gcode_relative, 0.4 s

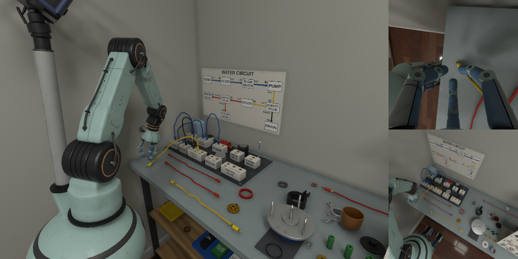R 290 286 72, -29 14 -95, 87 -37 -32, 23, tips 0 -20 147, 17 10 147, -17 10 147. Base. Camera -154 -593 590, 62 69 -38, 73 -68 -5

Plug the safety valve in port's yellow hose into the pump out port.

G91 G1 X13.2 Y-3.9 Z-33.7 A-0.7 B0.3 C-2.0 S23.5
